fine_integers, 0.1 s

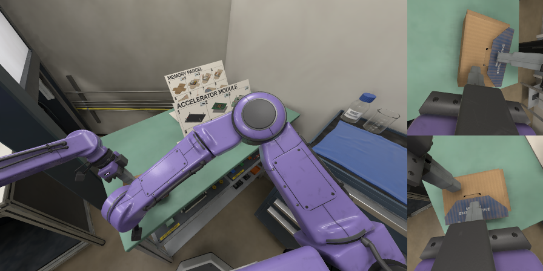R 401 134 919, 57 7 -82, 13 -99 0, 0. L 459 186 914, -19 -37 -91, -97 -9 24, 0. Camera 128 -20 1427, 69 -17 -70, -24 -97 0
40073,13383,91950,-29520,-1886,-9392,0,45852,18561,91445,20501,-17879,1353,0

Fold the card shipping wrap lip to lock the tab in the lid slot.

40501,13401,91741,-29571,-1886,-9296,19,45854,18567,91151,20537,-17797,1288,0
